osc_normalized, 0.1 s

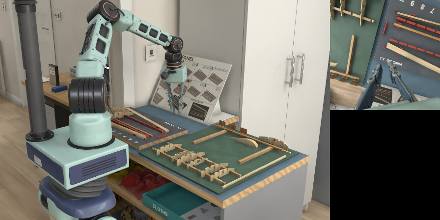R 577 203 114, 6 -2 -100, -55 84 -5, 21. Base. Camera -592 -1081 701, 62 72 -33, 76 -65 -1

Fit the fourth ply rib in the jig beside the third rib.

[0.063, -0.131, 0.002, -0.008, -0.006, 0.089, 0.70, 0.000, 0.000, 0.000]
